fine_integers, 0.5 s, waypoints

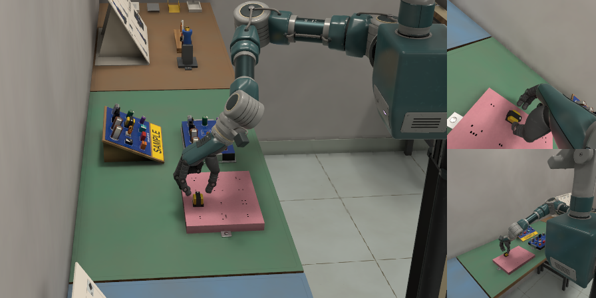R 527 31 63, 0 0 -100, 100 6 0, 33, tips 15 23 124, 23 71 125, 6 71 125, -10 40 66, -21 39 60. Base. Camera 575 1558 954, -6 -89 -46, -100 6 3
52712,3137,6344,21525,22848,-40,3337,1496,2256,12414,2339,7055,12498,633,7129,12458,-964,4020,6571,-2143,3923,5960,0,0,0

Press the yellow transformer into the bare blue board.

52701,3108,4926,21522,22853,-44,3351,1507,2243,12416,2336,7021,12496,630,7136,12455,-967,3979,6521,-2107,3932,5915,1,-8,-1
